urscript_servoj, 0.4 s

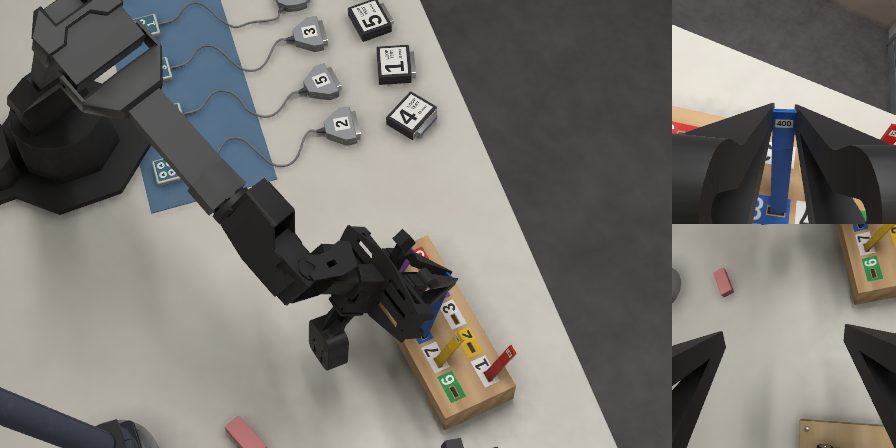R joints 31 -9 117 44 64 108, 288 -185 186, -13 64 -76, 98 -1 -19, 66. L joints 67 30 85 118 -57 114, 411 34 112, 81 -1 -59, 14 -97 22, 11. Camera 140 -490 1230, 14 49 -86, 93 -36 -5
servoj([0.5435, -0.1537, 2.0438, 0.7618, 1.1118, 1.8911]) # right
rq_move(0) # right
servoj([1.1642, 0.5167, 1.4906, 2.0637, -0.9872, 1.9881]) # left
rq_move(213) # left

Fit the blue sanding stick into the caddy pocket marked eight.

servoj([1.1634, 0.5102, 1.5122, 2.0512, -0.9748, 2.0142]) # left
rq_move(251) # left
